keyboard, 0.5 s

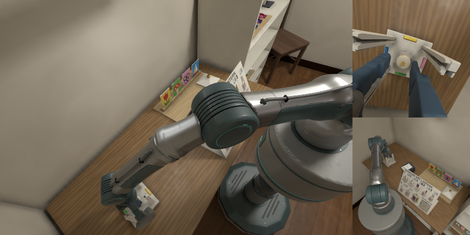R -228 744 121, -1 100 0, 72 0 -69, 49. Base. Camera 823, -7 80 59, 100 9 0

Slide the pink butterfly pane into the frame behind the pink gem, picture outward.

> d10 r98 w28
